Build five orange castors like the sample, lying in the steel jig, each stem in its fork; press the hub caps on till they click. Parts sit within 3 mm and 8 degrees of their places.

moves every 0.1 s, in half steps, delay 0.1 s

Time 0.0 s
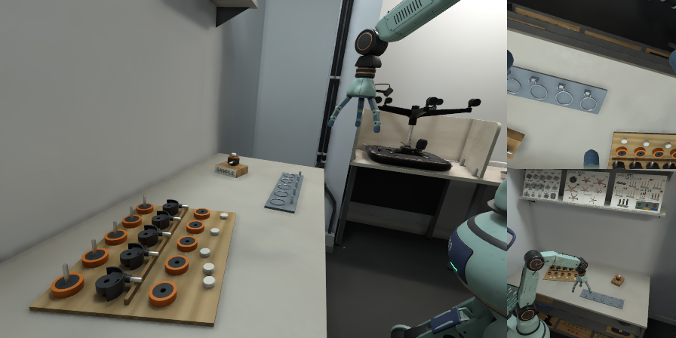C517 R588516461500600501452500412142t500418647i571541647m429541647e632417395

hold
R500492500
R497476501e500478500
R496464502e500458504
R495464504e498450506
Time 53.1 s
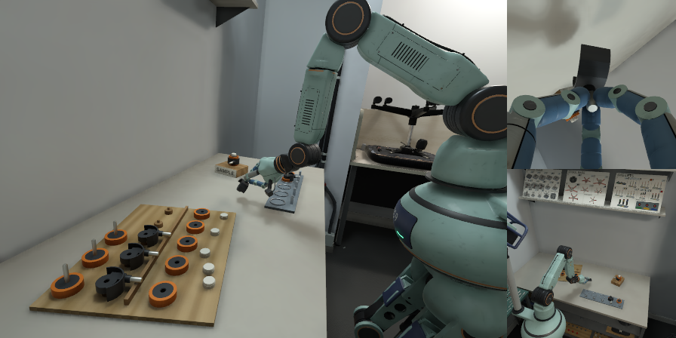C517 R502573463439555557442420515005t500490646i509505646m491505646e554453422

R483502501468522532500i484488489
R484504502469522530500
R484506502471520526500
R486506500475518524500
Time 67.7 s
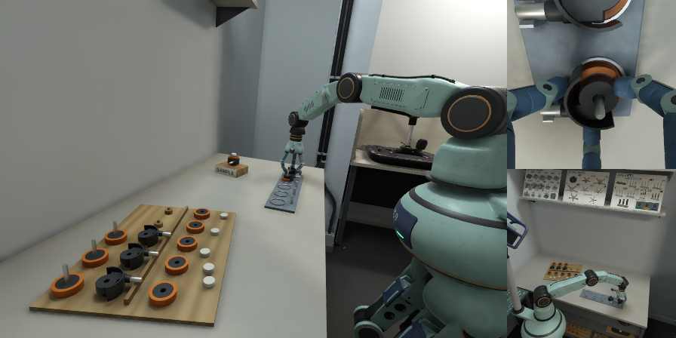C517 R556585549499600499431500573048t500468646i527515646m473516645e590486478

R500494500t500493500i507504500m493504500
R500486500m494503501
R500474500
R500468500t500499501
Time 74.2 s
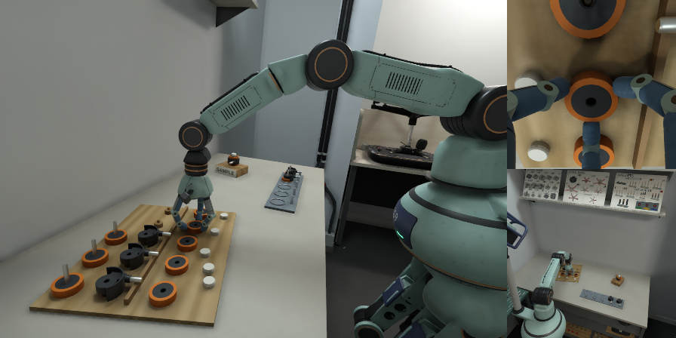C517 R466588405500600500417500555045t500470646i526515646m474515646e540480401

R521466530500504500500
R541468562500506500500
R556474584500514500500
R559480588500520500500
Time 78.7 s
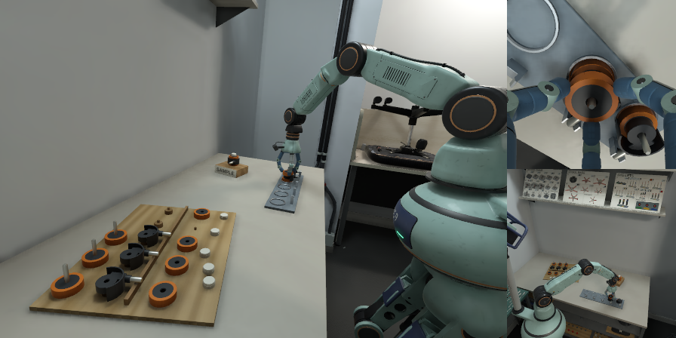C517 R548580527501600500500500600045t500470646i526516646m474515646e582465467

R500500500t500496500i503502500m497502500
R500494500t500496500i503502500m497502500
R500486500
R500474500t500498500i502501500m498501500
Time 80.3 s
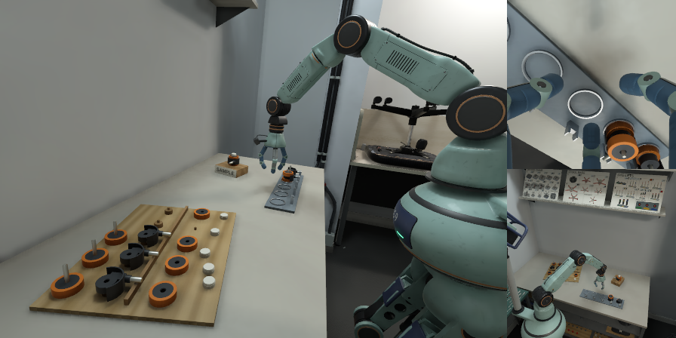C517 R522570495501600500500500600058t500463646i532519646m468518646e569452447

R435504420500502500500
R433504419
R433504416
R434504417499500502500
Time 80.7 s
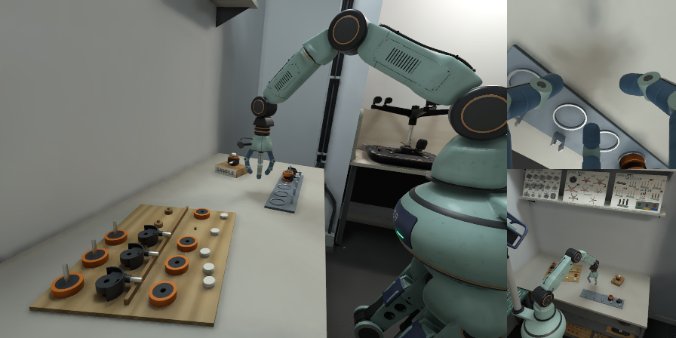C517 R508571476501600500501500600058t500463646i532519646m468518646e561453437

R433504419
R433504419
R432504418
R433504419
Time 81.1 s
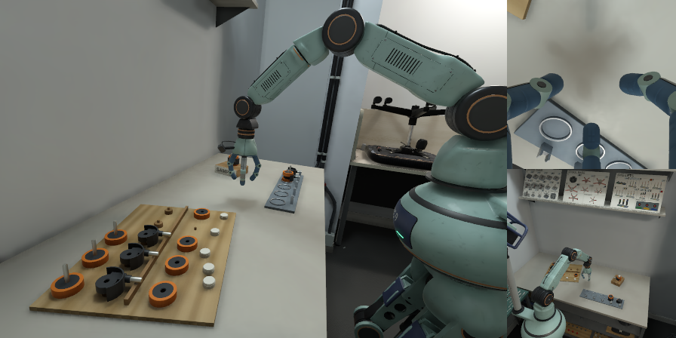C517 R493572458501600500501500600058t500463646i532519646m468518646e554457428

R434506417
R433504416
R433506419
R437504424
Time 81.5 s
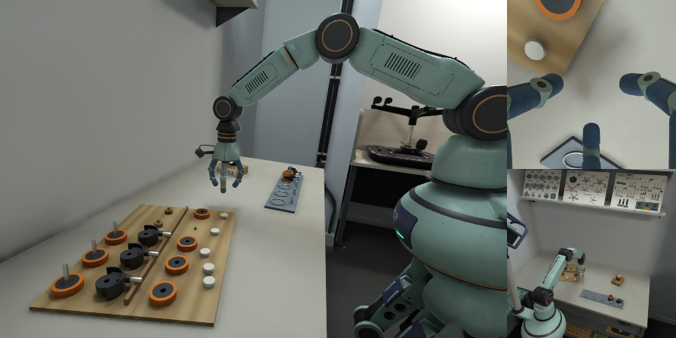C517 R478573440501600500501500600058t500463646i532519646m468518646e547465418

R445504431
R459502450501500503500
R475502469
R490502486
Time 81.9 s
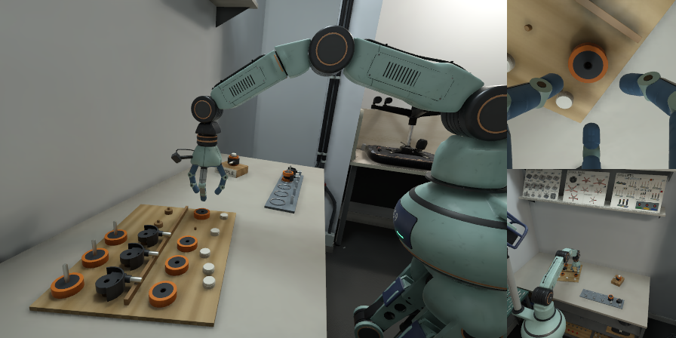C517 R467573427500600500501500600058t500463646i532519646m468518646e543472412

R498500496
hold
hold
R500508500
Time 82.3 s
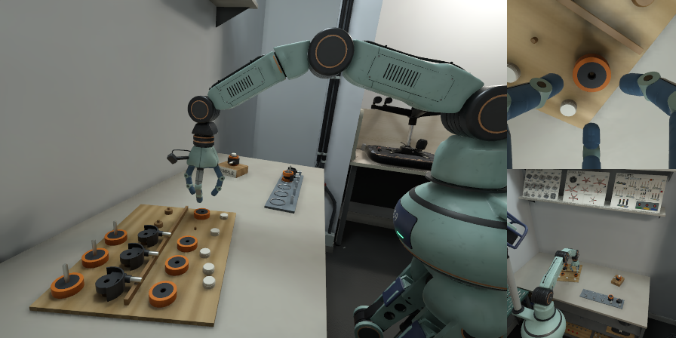C517 R467574425500600500501500600058t500463646i532519646m468518646e543472411

R500520500
R500536500
R500546500
R500546500
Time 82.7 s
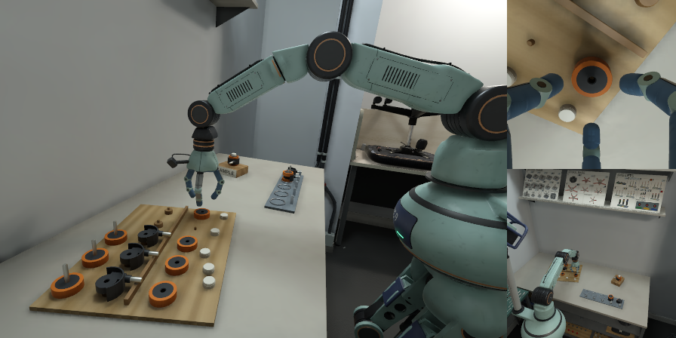C517 R467579425500600500501500600058t500463646i532519646m468518646e542477412

R500540500
R500528500
R502522501
hold
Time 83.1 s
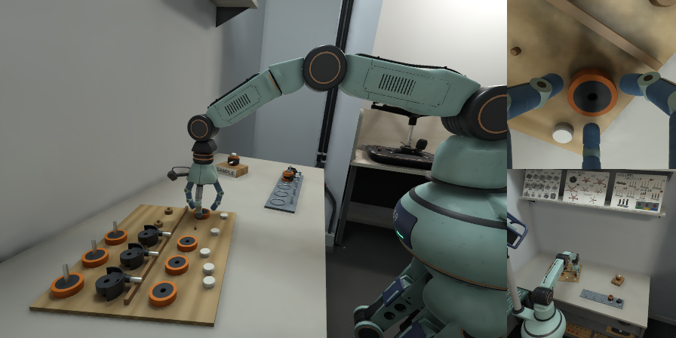C517 R467587425500600500501500600058t500463646i532519646m468518646e541482412

R500504500
hold
hold
Rt500505500i495497500m504498500
Rt500501500i499499500m501500500
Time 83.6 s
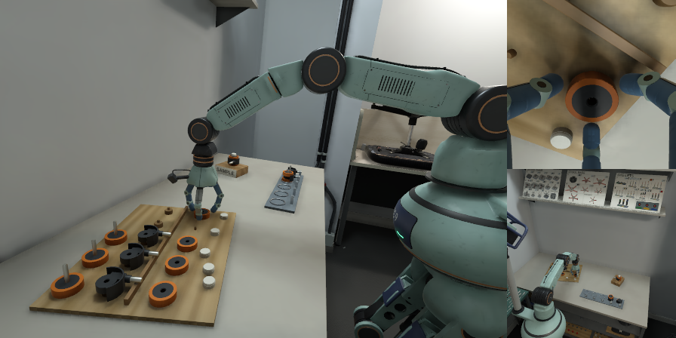C517 R467588426500600500501500600056t500464646i531518646m469518646e541482412

Rt500504499i494496499m506497499
Rt500504500i496498500m503498500
Rm503498501
Rt500503501i501501501m498501501
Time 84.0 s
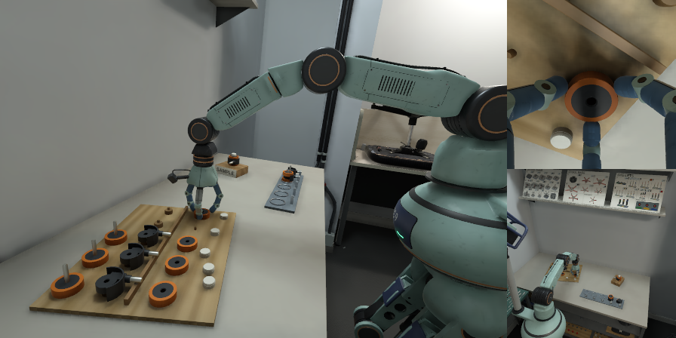C517 R467588426500600500501500600048t500468646i527516646m472516647e541482412

Rt500501499i497498499m503499499
Rt500505498i491495497m509495497
Rt500509497i486492495m513492495
Rt500510497
R500498500
R500486500m512494496
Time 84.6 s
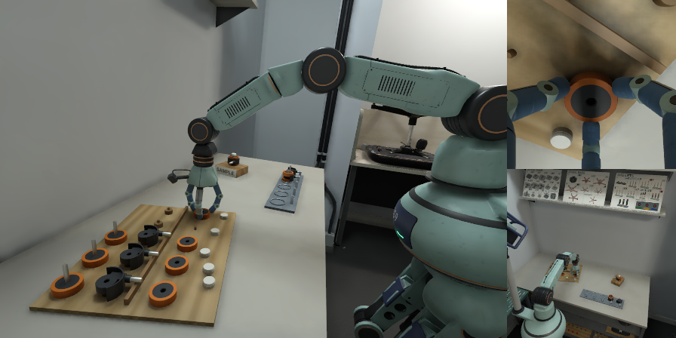C517 R467588426500600500501500600045t500469646i526515646m473515646e541482412

R502474504
R520468527500502500500
R539468554
R550474573500506500500
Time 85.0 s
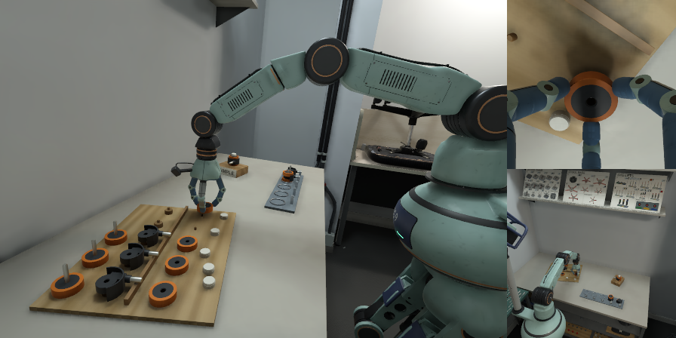C517 R471582431499600500502500600045t500469646i526515646m474515646e543474415

R558480583499510497500
R562486585499510497500
R561490587500510500500
R562490585500510500500
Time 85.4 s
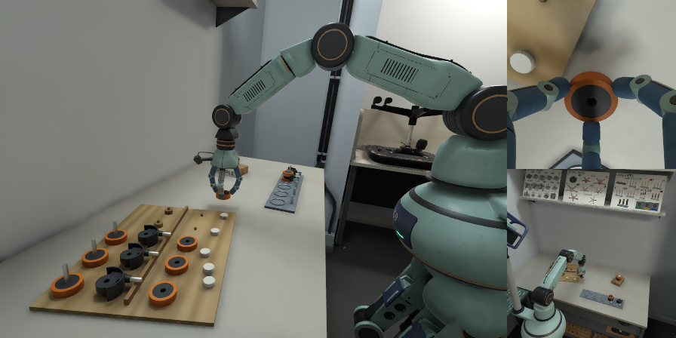C517 R484579450500600500509500600045t500469646i526515646m474515646e550465425

R563490586501510498500
R561490587501510498500i488492495
R560492584500510500500
R562490585500510500500
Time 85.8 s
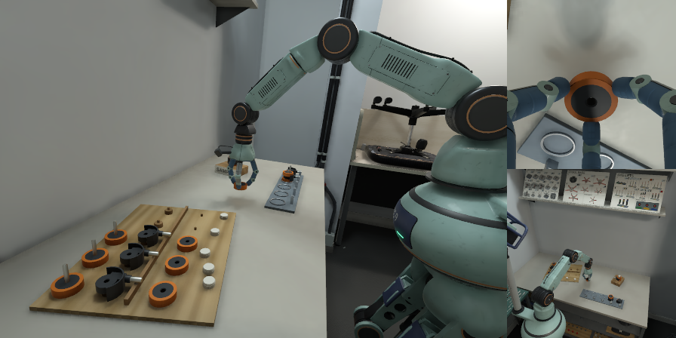C517 R496577467500600500516500599045t500469646i526515646m474515646e555461433

R562490585501510498500
R561490587501510498500
R561490587501510498500
R561490587500512500500
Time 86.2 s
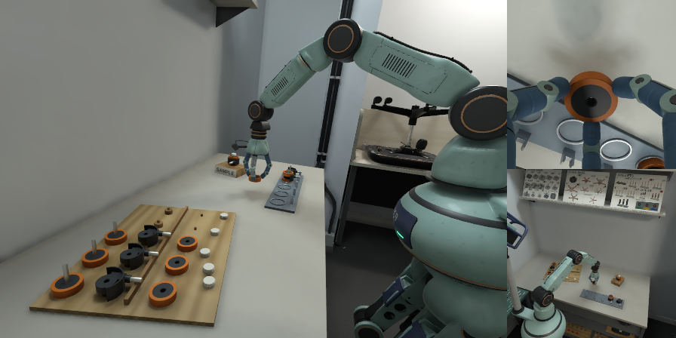C517 R512574488500600500524500597045t500469646i526514646m474515646e564458445

R560492584500510500500
R562492585501510498500
R562490585501510498500
R562490585500510500500
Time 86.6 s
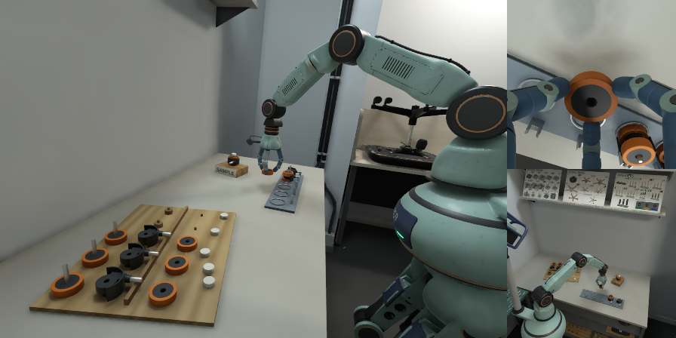C517 R523573505500600500531500595045t500469646i526514646m474515646e570458453

R561492587502510501500
R560492584503510499500
R560492584501510498500
R562492585500510500500
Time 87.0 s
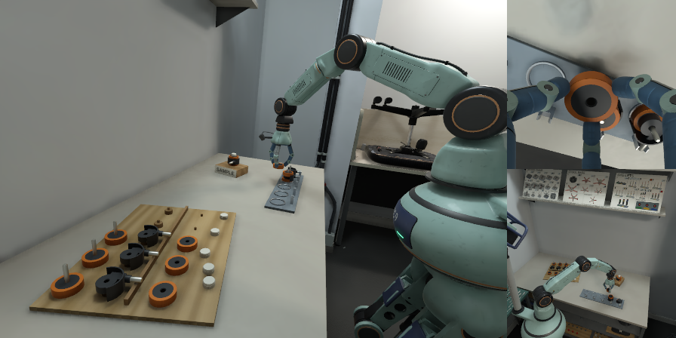C517 R537570524500600500538500592045t500469646i526514646m474515646e578461462

R561492587500510500500
R558496580501510498500
R550500570
R534504551502502501500m510493497
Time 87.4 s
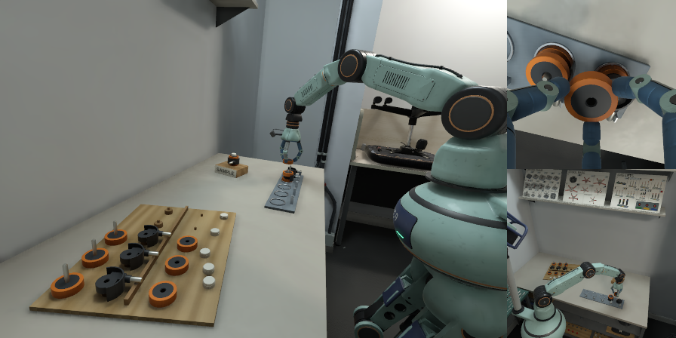C517 R551569544500600500545500589045t500469646i526514646m474515646e587472473

R521506530
R510504514
hold
hold
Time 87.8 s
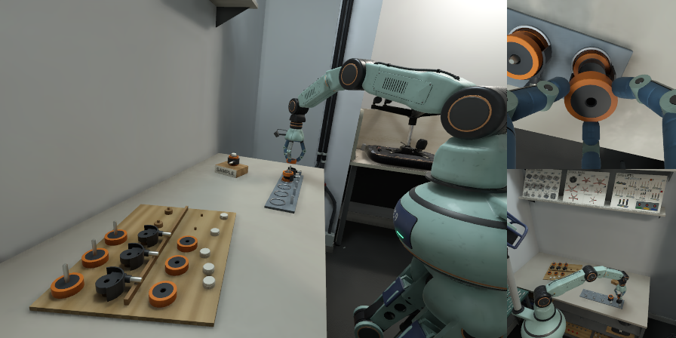C517 R554570548500600500545500589045t500469646i526514646m473515646e589475475

hold
R500508500498500499500
R500518500
R500524500498500499500
R500526500
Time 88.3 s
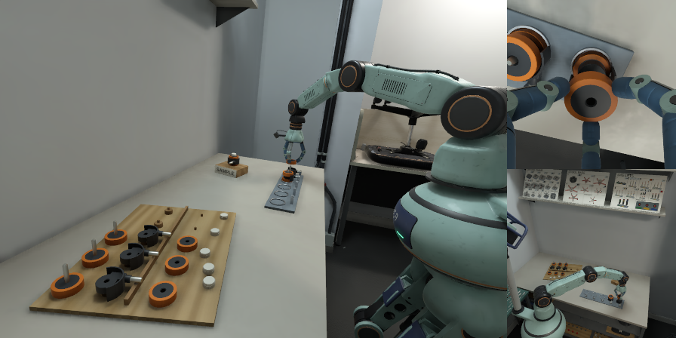C517 R554573548500600499546501589045t500469646i526514646m473515646e589479476

R499526502
R500528500m511494496
R500524500
R500518500
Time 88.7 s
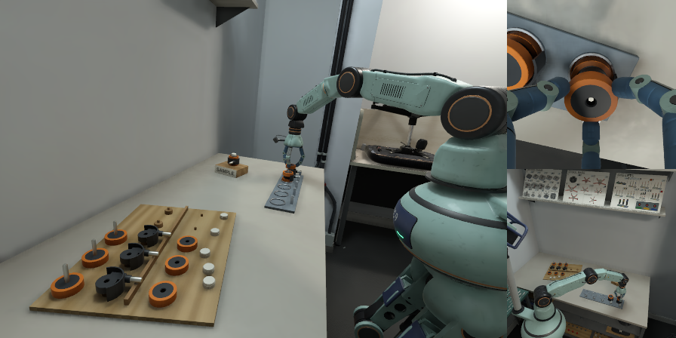C517 R554578548501600499546501589045t500469646i526514646m473515646e588483477

R500510500
hold
hold
R500500500t500505499i494496498m506497499
